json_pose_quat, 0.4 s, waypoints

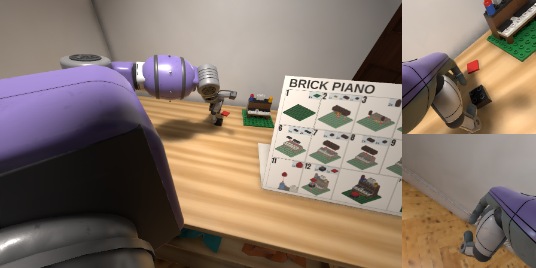R 454 -490 327, 1 0 -100, 76 -65 1, 7, tips 17 31 107, 18 63 108, 6 44 74, -10 40 66. L 497 505 32, 0 0 -100, -75 -66 0, 25, tips 16 -19 107, 16 -75 108, 6 -43 74, -10 -40 66. Base. Head 60 40. Camera 171 74 391, 38 66 -64, 87 -50 0
{"right": {"position": [0.454, -0.490, 0.327], "rotation": [0.002, 0.908, 0.420, 0.002], "gripper": 0.007, "thumb": [0.017, 0.031, 0.107], "index": [0.018, 0.063, 0.108], "middle": [0.006, 0.044, 0.074], "ring": [-0.010, 0.040, 0.066]}, "left": {"position": [0.497, 0.505, 0.032], "rotation": [0.001, -0.911, 0.412, -0.001], "gripper": 0.025, "thumb": [0.016, -0.019, 0.107], "index": [0.016, -0.075, 0.108], "middle": [0.006, -0.043, 0.074], "ring": [-0.010, -0.040, 0.066]}, "base": [0.000, 0.000, 0.000], "head": [1.046, 0.700]}

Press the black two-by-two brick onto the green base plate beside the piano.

{"right": {"position": [0.454, -0.491, 0.327], "gripper": 0.006, "thumb": [0.017, 0.032, 0.106], "ring": [-0.010, 0.040, 0.065]}, "left": {"position": [0.505, 0.499, 0.012], "rotation": [0.001, -0.911, 0.412, 0.000], "index": [0.016, -0.075, 0.107], "ring": [-0.010, -0.040, 0.065]}}
